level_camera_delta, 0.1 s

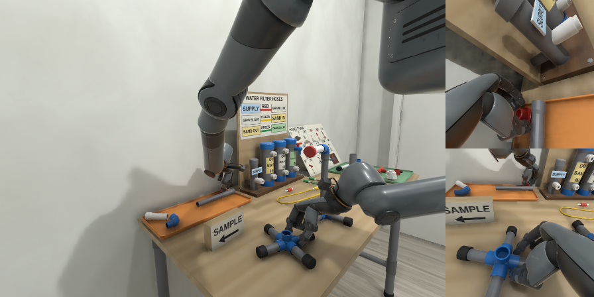R 182 331 516, -45 87 -19, -24 9 97, 11, tips 17 26 123, 25 64 125, 6 44 69, -13 41 62. L -3 321 899, -19 97 16, -27 10 -96, 29, tips 17 -25 124, 26 -70 124, 6 -69 124, -13 -40 67. Camera 351, -1 16 99, 100 4 0

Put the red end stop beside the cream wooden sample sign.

R500500500500500500489t501504500i500496499m500500500r500500499 L500500500500500500491t500495500i500503500m500503500r500500500
